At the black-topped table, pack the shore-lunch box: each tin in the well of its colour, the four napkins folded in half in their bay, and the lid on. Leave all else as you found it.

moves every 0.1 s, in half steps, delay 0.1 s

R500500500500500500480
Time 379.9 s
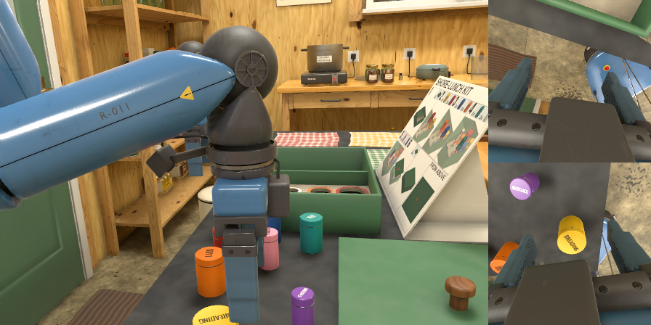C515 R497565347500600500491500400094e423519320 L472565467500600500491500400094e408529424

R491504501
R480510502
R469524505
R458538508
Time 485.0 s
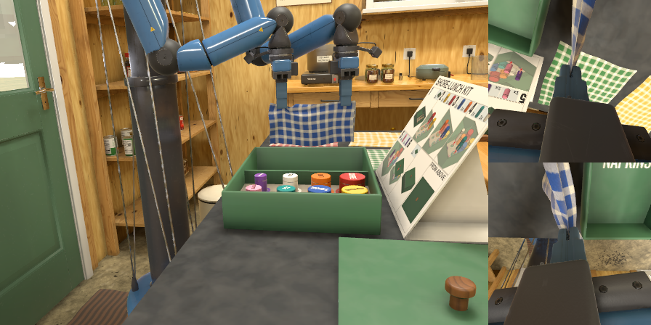C515 R523544538500600500496500400002e446505533 L567545536500600500504500600002e511505593

B509504447
B507504458
B505503471
B502501485
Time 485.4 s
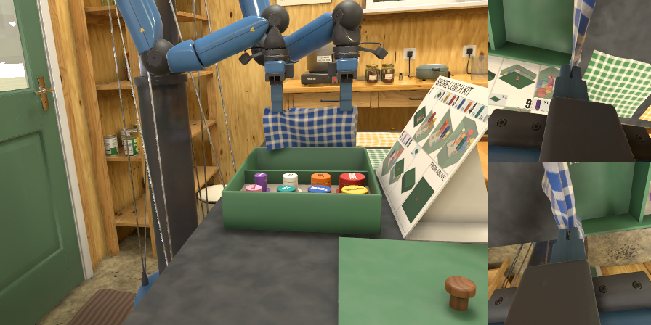C515 R519544525500600500481500402002e441505532 L563545516500600500519500598002e516505580

hold
hold
hold
hold
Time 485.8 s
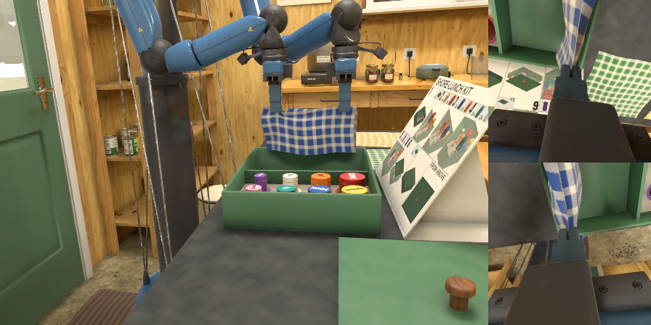C515 R518544524501600500480500402002e441505532 L562545515500600500520500598002e517505578

hold
R501500498500500500500 L501500498500500500500
hold
hold
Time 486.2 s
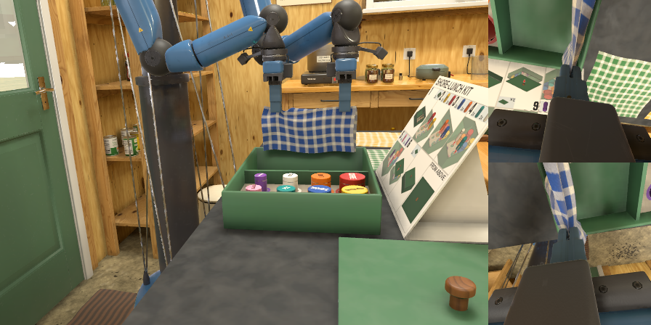C515 R518544524501600500479500402002e441505532 L562545514500600500521500598002e517505578

hold
hold
hold
hold
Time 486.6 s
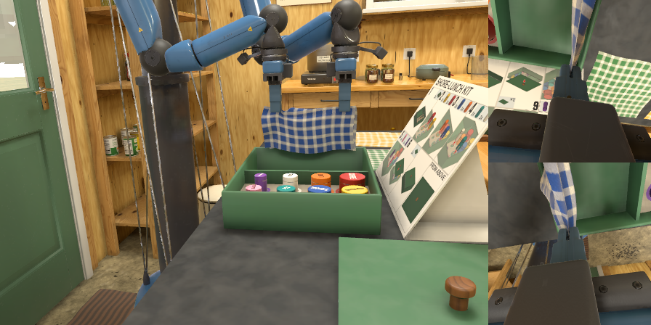C515 R518544524501600500480500402002e441505532 L562545515500600500520500598002e517505578

hold
hold
hold
hold
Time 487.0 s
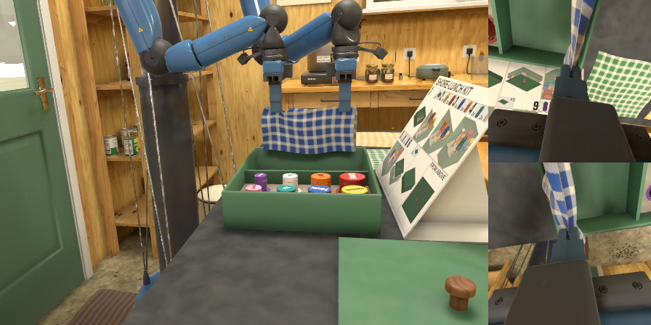C515 R518544524501600500480500402002e441505532 L562545514500600500520500598002e517505578

hold
hold
hold
hold
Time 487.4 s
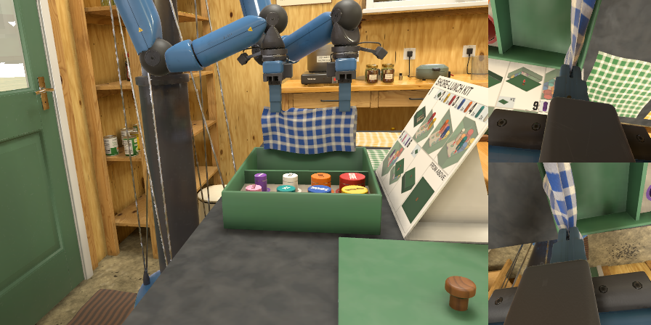C515 R518544524501600500480500402002e441505532 L562545515500600500520500598002e517505578

hold
hold
hold
hold
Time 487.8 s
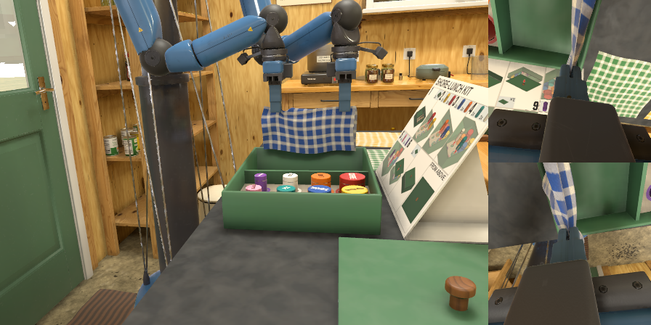C515 R518544524501600500480500402002e441505532 L562545515500600500520500598002e517505578

hold
hold
hold
R499508497 L499508497
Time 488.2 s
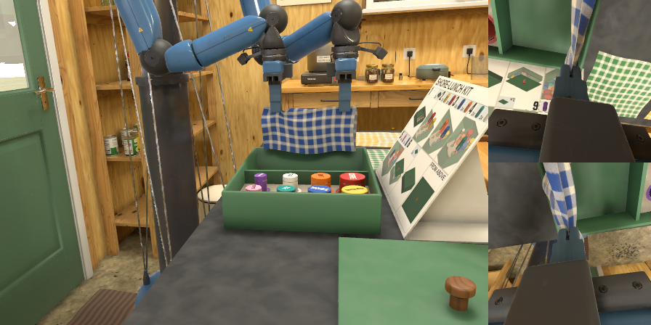C515 R518544524501600500480500402002e441505532 L562545515500600500520500598002e517505578

R498518493 L498518493
R498528493 L500528494
R499536497 L501534498
R501540504 L502538507
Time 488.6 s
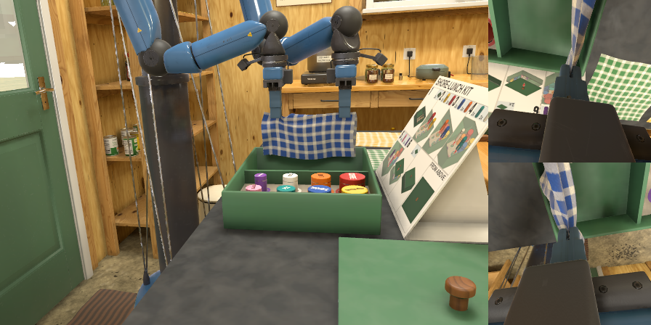C515 R518549522501600500480500402002e440505532 L561549513500600500520500598002e516505578

R501538511 L503538511
R501536509 L501538509
R499536502 L500536500
R495534488 L498534487
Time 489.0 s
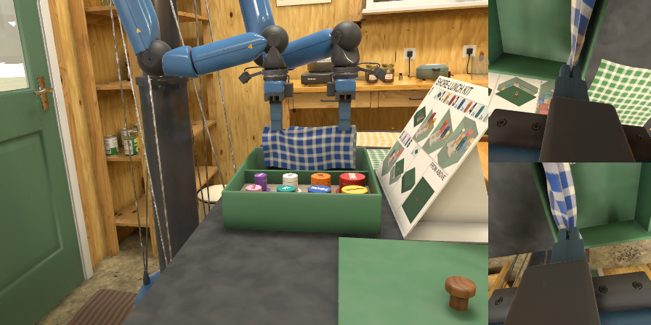C515 R518558524500600500480500402002e439506532 L562558515500600500520500598002e515505580

R493534475 L496532474
R492534466 L494532467
R491534463 L492532464
R491534463 L492532464
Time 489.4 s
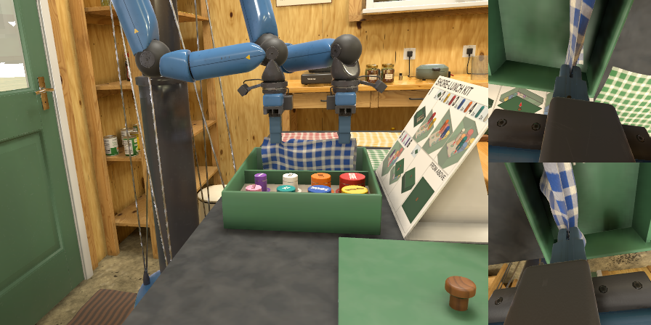C515 R517565519501600500480500402002e438506531 L561565510500600500520500598002e516504576

R492534464 L492534464
R492534464 L492534464
R492534464 L494532465
R492534464 L494534465
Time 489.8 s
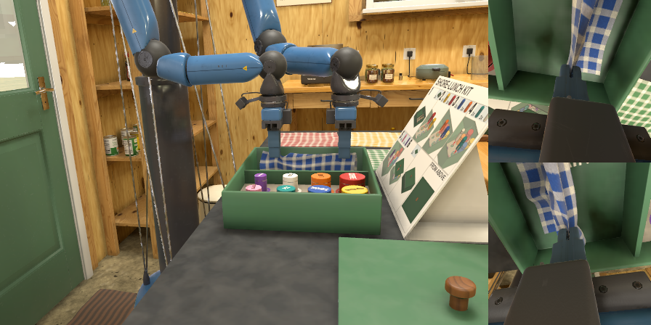C515 R515573510500600500480500402002e438506529 L559574501500600500520500598002e519502570

R492536464 L492534466
R492536466 L494536467
R492534466 L494536467
R493532468 L495530469
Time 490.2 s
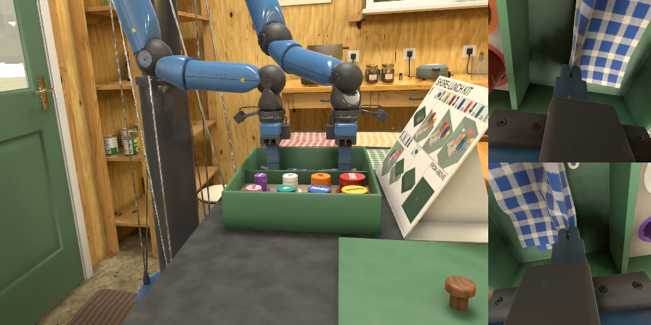C515 R514581503501600500480500402002e439505527 L557582494500600500520500598002e521497561

R496528474 L496526474
R495520482 L497518482
R497512489 L497510491
hold
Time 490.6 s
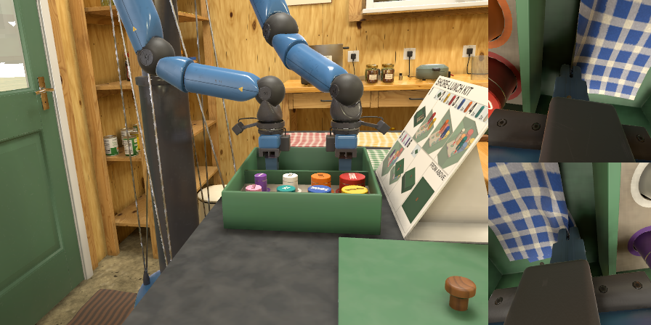C515 R513587497501600500480500402002e441504525 L556587489500600500520500598002e525491552

L500500500
hold
hold
hold
hold
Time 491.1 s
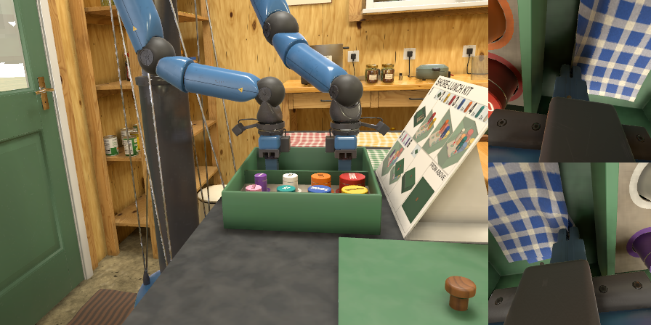C515 R513587497501600500480500402002e441504525 L556587488500600500520500598002e525491551

hold
L502500501
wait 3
R498500499500500500520 L500500500500500500520
hold
hold
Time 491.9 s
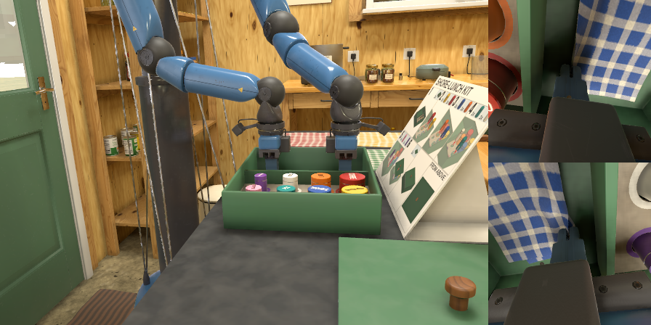C515 R513587497501600500480500402002e441504525 L556588489500600500520500598002e525490551

hold
hold
hold
hold
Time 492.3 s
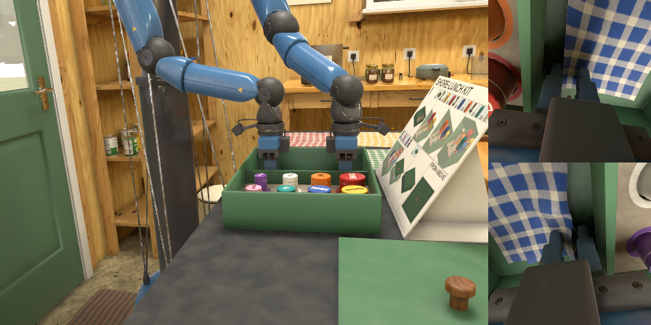C515 R513587497501600500480500402022e441504525 L556588488500600500520500598022e525490551

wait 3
R501500503 L499498502
hold
hold
R500500500
hold
R500498500 L498498499
R500490500 L498490499
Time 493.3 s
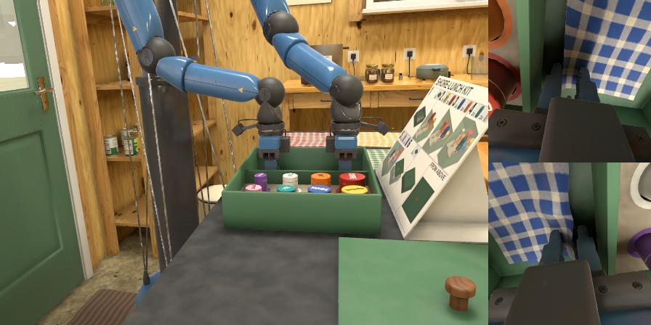C515 R513587497501600500480500402022e441504525 L556587489500600500520500598022e525491552

R500480500 L500480500
R500464500 L499464502
R499448502 L500448500
R497440501 L500440500
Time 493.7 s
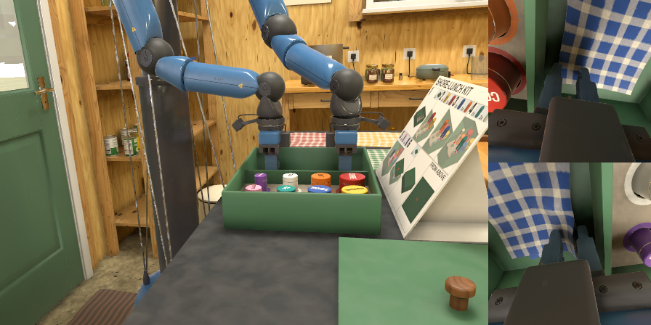C515 R513583497501600500480500402022e440505525 L556583488500600500520500598022e523493555

R497440501 L500440500
R500446500 L499446502
R501454498 L500454500
R500468500 L500466500
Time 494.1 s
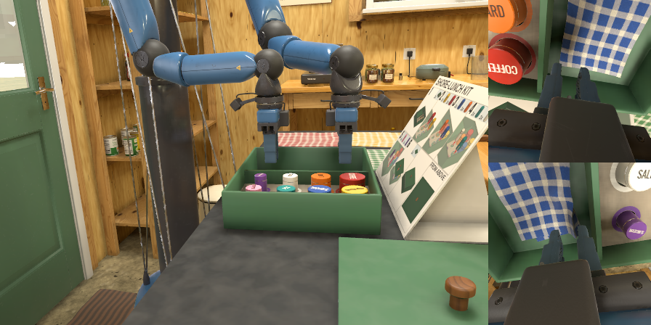C515 R513571497501600500480500402022e438506526 L556571489500600500520500598022e521496559

R500480500 L500480500
L500492500
hold
hold
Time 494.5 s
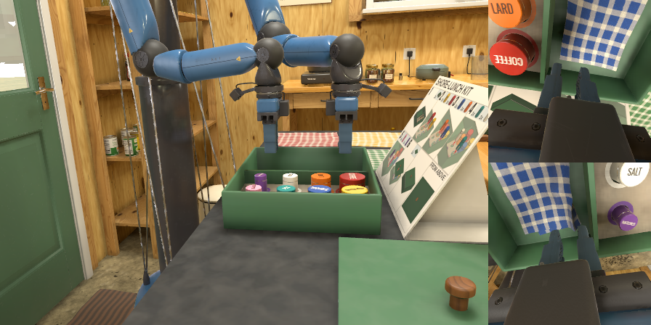C515 R513565497501600500480500402022e437506526 L556565489500600500520500598022e521497560

B499500501
R500498500 B497503507
B493508518
B488514531
B483520543
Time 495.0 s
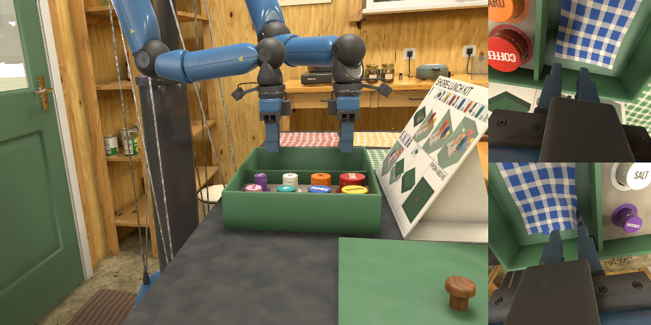C515 R515565500501600500482500402022e439506528 L559565493500600501518499598022e522497563

B478524553
B475527562
B472530568
B470531572
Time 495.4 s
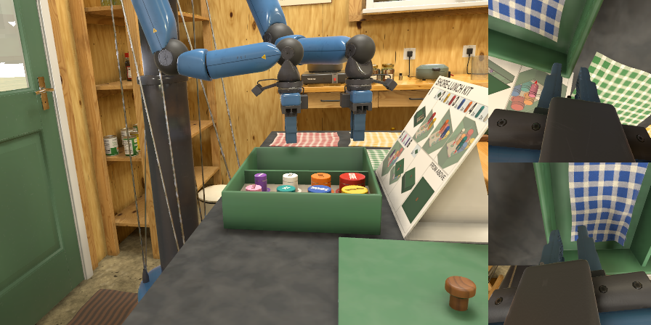C515 R530565526501600500498500400022e450506541 L574565526500600500502500600022e526497589

B469531574
B470531574
B472530570
B474528564
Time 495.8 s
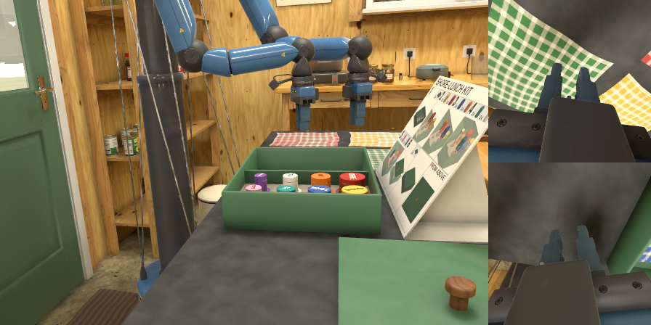C515 R542565566501600500521500402022e462506562 L586565576500600500479500598022e525497627

B477524557
B481520548
R499500496 B486516537
B491511525
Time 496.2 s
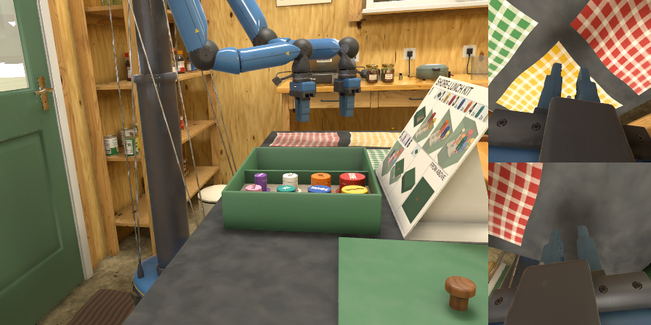C515 R546565600501600500538499407022e467506581 L587565617500600499462500593022e518497655

B496505512
hold
hold
hold
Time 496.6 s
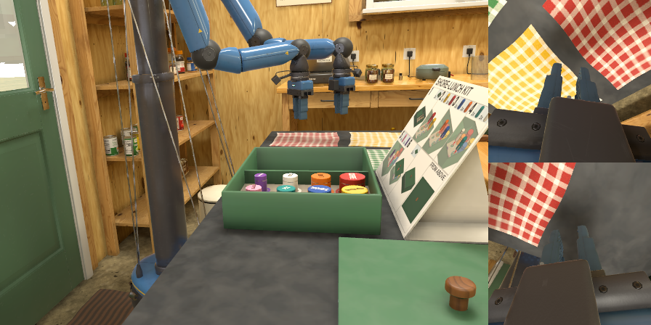C515 R546565608501600500542500409022e468505586 L586565627500600500458500591022e515497662

hold
hold
R500500506500494500524 L491500514500492500524
R501502509500488500500 L484504524500484500500
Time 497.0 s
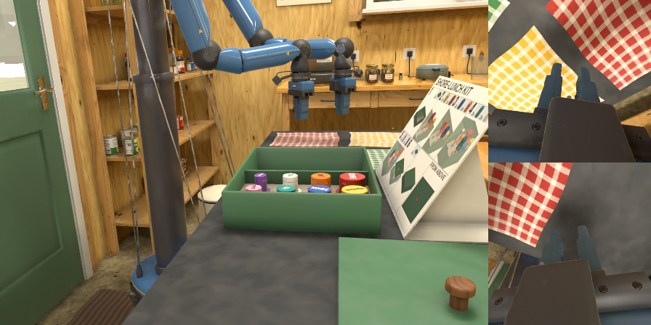C515 R546565607501600500542500409022e468505585 L586565626500600500458500591022e515497662

R503506511500484500500 L475510534500478500500
R505508512500478500500 L470510543500470500500
R504508514500476500500 L465510550500466500500
R503508516500476500500 L465510550500466500500
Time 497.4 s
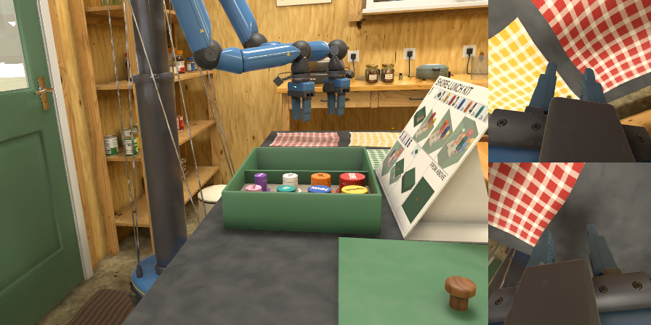C515 R547566610501600500553500415047e470505587 L581567634500600500443500582042e509501667

R503508516500476500500 L465512550500468500500
R503506516500476500500 L467512551500468500500
R503506516500476500500 L467512551502468501500
R504506514500476500500 L466510548502466501500
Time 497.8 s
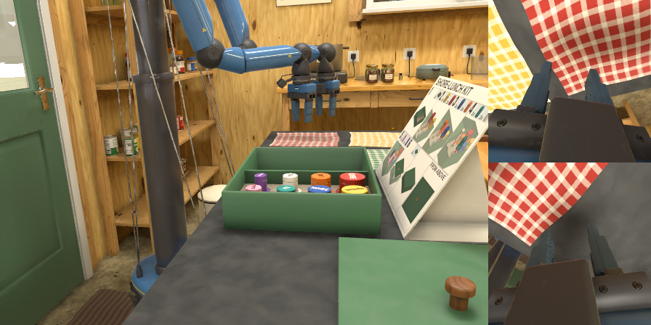C515 R547568613500600500566500425046e471504588 L574569643500600499426500567046e499505673

R504508514500476500500 L466510548500466500500
R503508516501476498500 L467510546500468500500
R503508516501474498500 L470510543500470500500
R503508516500472500500 L475508538500470500500
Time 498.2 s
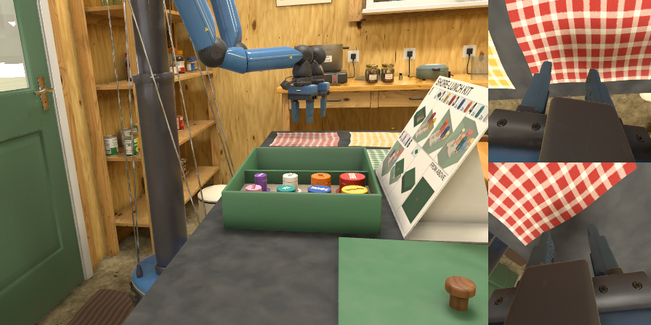C515 R548570616501600500581500441046e473504589 L566572655500600500410500543046e489507678

R505508516500470500500 L483508528500472500500
R505512516500468500500 L488508517502476501500
R504512514500468500500 L490508512502486501500
R505514512500470500500 L492510512500494500500
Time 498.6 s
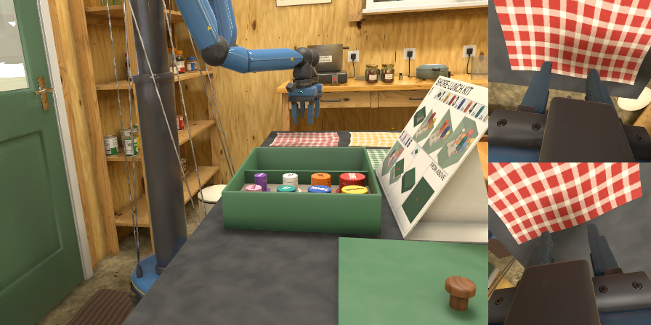C515 R549572620501600500592500461046e475503591 L562573662500600500403500523046e484508680

R504524514500476500500 L489518515
R503536516500484500500 L489530515
R503552511 L493548510
R502560507 L496560505
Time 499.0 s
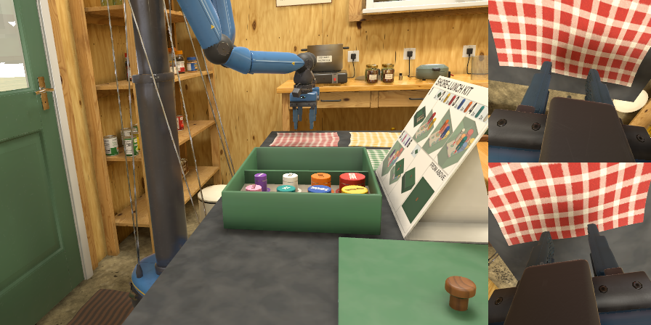C515 R550578623500600500598500479046e478501593 L560578665500600500402500521046e482509681

R501552503 L499554502
R502536501 L500536500
R500524500 L500522500
R498514499 L498512499
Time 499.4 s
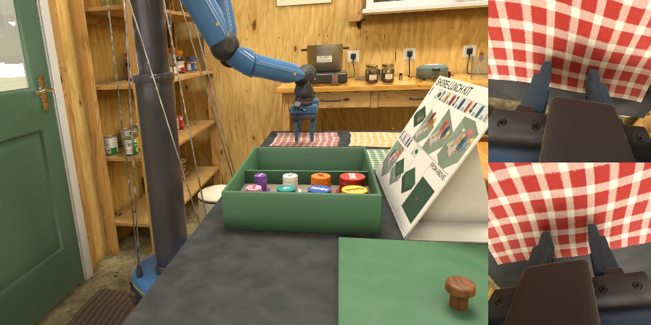C515 R551589624500600500598500479046e483499595 L559589666500600500402500521046e484508681

R498508499 L498508499
R500506500 L498506499
L500504500
hold
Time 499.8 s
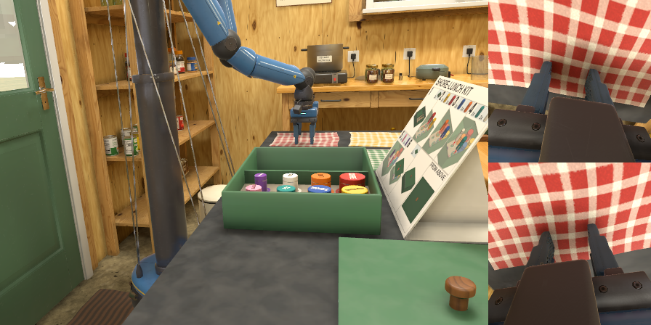C515 R551591624500600500598500479046e484498596 L559591666500600500402500521046e484508681

hold
R500504500500500500497 L500504500499500502497
hold
hold
hold
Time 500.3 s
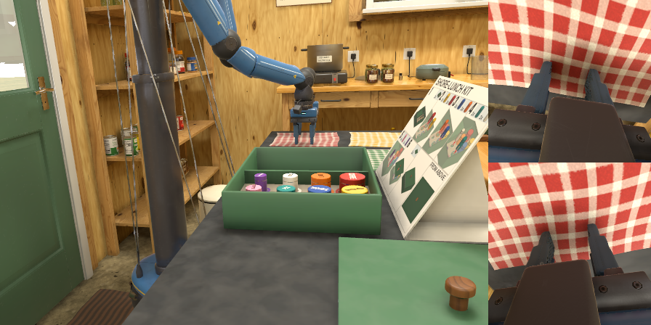C515 R551591624500600500598500479046e484498596 L559591666500600500402500521046e485508681

R500504500500500500497
L499504502500500500497
R500504500500500500497
L498504499499500502497
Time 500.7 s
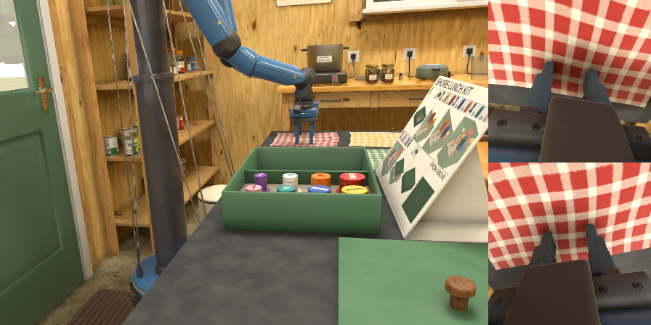C515 R551591624500600500598500479042e484498596 L559591666500600500402500521041e484508681

R500504500500500500497
L500504500500500500497
R500504500500500500497
L500504500499500502497
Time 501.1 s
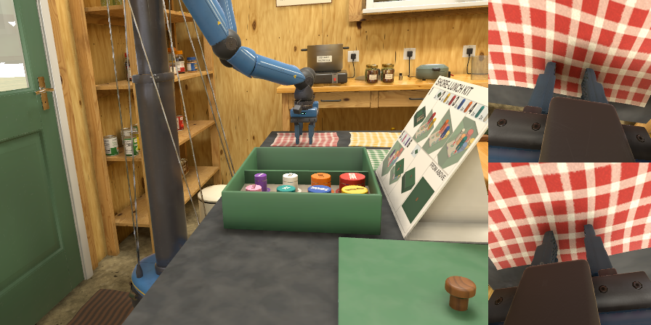C515 R551591624500600500598500479038e484498596 L559591666500600500402500521037e484508681

R500504500500500500497
L499504502500500500497
R501504498500500500497
L497504501499500502497
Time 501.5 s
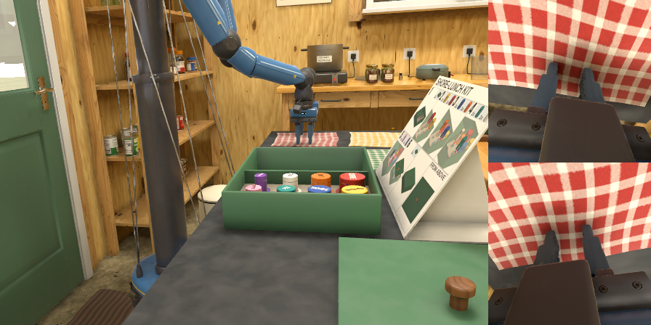C515 R551591624500600500598500479033e484498596 L559591666500600500402500521032e485508681

R500504500500500500497
L500504500500500500497
R500504500500500500497
L500504500499500502497
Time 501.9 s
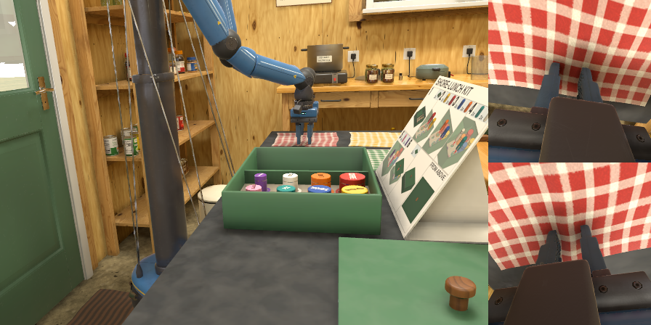C515 R551591624500600500598500479029e484498596 L559591666500600500402500521027e484508681

R500504500500500500497
L500504500500500500497
R501504498500500500497
L497504501500500500497
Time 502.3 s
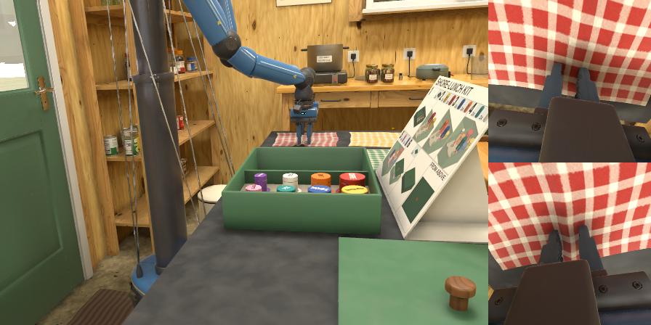C515 R551591624500600500598500479025e484498596 L559591666500600500402500521022e485508681

R500504500500500500497
L500504500499500502497
R501504498500500500497
L500504500500500500497
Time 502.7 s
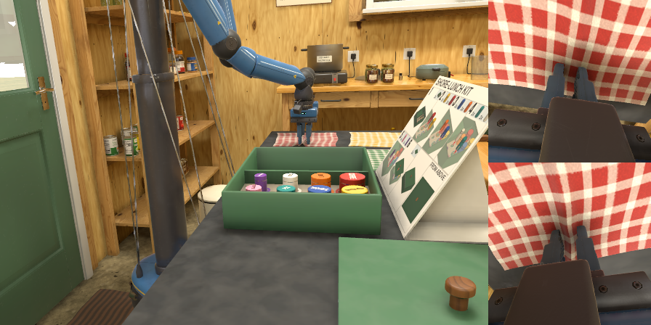C515 R551591624500600500598500479020e484498596 L559591666500600500402500521017e485508681

R500504500500500500497
L500504500500500500497
R499504497500500500497
L500504500499500502497
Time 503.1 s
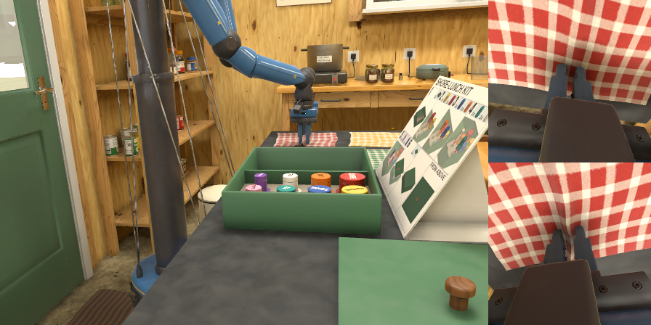C515 R551591624500600500598500479016e484498596 L559591666500600500402500521012e484508681

R501504498498500499497
L500504500500500500497
R501504498500500500497
L500504500500500500497
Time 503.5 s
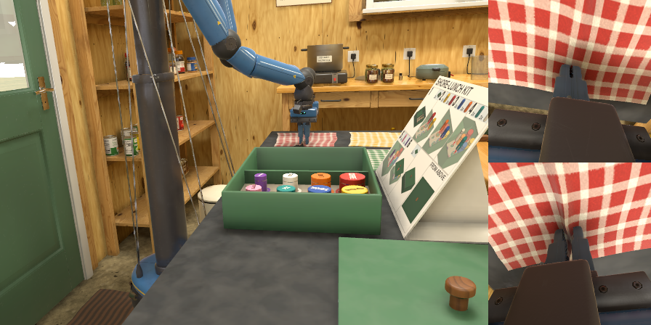C515 R551591624501600500598499479011e484498596 L559591666500600500402500521001e485508681

R501504498500500500497
hold
hold
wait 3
L500492500499500502540
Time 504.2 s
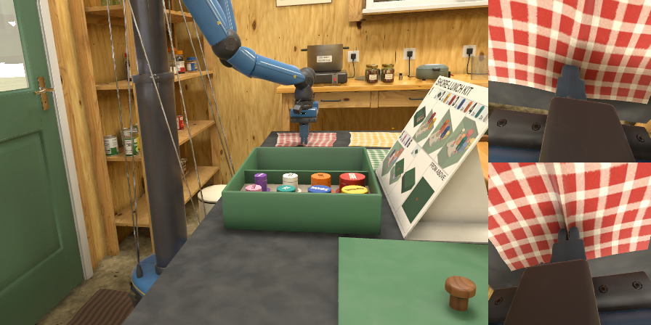C515 R551591624500600500598500479002e484498596 L559591666500600500402500521000e484508681

L497482501499500502540
L500482500500500500540
L500488500500500500540
L502494501500500500536
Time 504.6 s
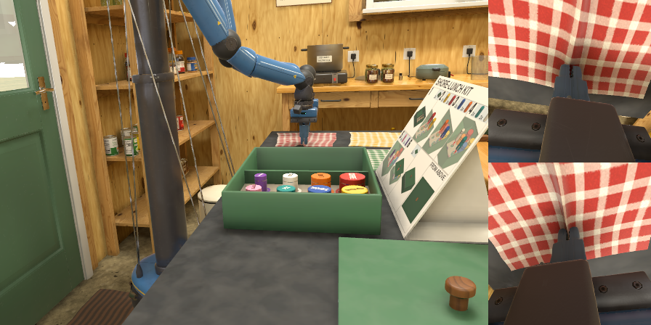C515 R551591624500600500598500479002e484498596 L559588666500600500402500521010e484508681

L502500501
L501506498
L501512498
L502514501
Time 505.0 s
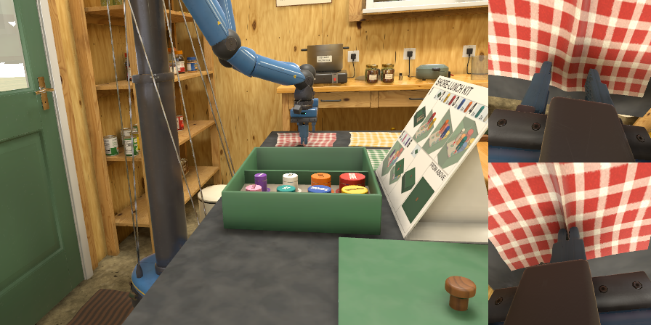C515 R551591624500600500598500479002e484498596 L559588666500600500402500521046e483508681

L500514500
L500512500
L500508500
hold
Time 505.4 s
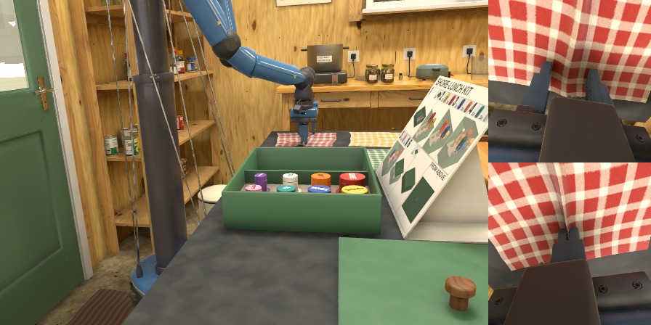C515 R551591624500600500598500479002e484498596 L559591666500600500402500521046e484508681

hold
L502504501500500500497
hold
hold
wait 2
